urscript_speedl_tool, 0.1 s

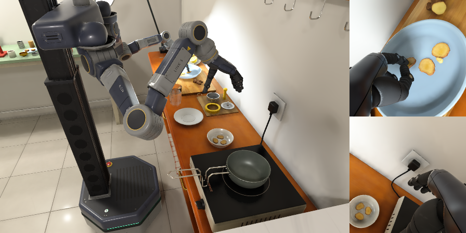R 157 397 720, 0 100 0, 98 0 20, 96, tips 15 -12 123, 21 106 124, 4 106 125, -13 107 122, -28 104 102. L 24 655 1478, 0 100 -1, -95 0 32, 0, tips 32 -78 95, 28 -111 122, 6 -40 64, -10 -38 59, -22 -38 54. Base. Camera 688, -1 58 81, 100 2 0

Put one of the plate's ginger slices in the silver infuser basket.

speedl(in_tool([0.000, 0.000, 0.000, 0.00, 0.00, 0.00]), a=5) # right
rq_move(0) # right
set_thumb([0.000, 0.000, 0.000]) # right
set_index([0.000, 0.000, 0.000]) # right
set_middle([0.000, 0.000, 0.000]) # right
set_ring([0.000, 0.000, 0.000]) # right
set_little([0.000, 0.000, 0.000]) # right
speedl(in_tool([0.036, -0.045, -0.002, 0.00, 0.00, 0.00]), a=5) # left
rq_move(255) # left
set_thumb([0.000, 0.000, 0.000]) # left
set_index([0.000, 0.000, 0.000]) # left
set_middle([0.000, 0.000, 0.000]) # left
set_ring([0.000, 0.000, 0.000]) # left
set_little([0.000, 0.000, 0.000]) # left
set_base([0.000, 0.000, 0.00])
